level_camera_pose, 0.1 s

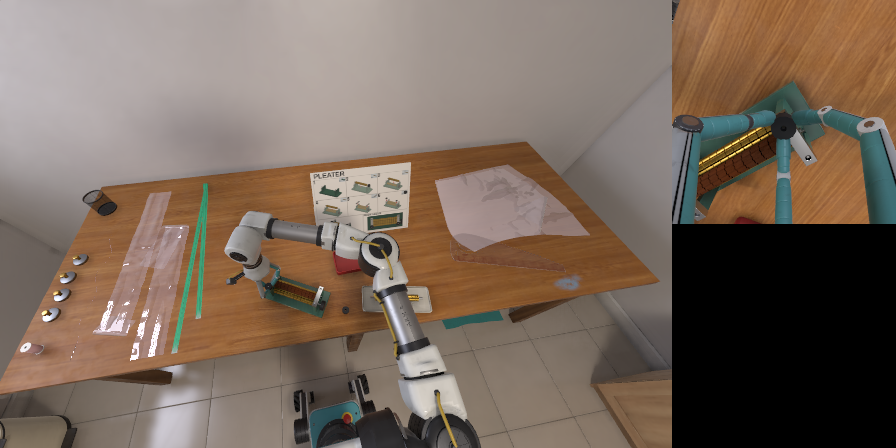R -245 868 337, 0 100 0, -16 0 99, 19, tips 0 -16 198, 13 8 198, -15 8 198. Camera 1764, 0 82 58, 100 0 0
R439717334500600500484500599019t500500500i500500500m500500500

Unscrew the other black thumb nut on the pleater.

R439717334500600500433500574004t500523491i470484486m532483484
